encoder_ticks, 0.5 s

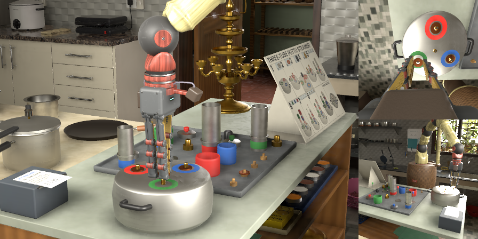R joints -46 35 23 72 0 51 41, 506 498 140, -1 0 -100, 9 -100 0, 27. Torso joints 304. Base. Camera -153 1505 571, 50 -82 -26, -85 -52 -1
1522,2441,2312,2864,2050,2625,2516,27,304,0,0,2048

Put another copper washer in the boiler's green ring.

1522,2449,2317,2863,2050,2614,2516,19,303,0,0,2048
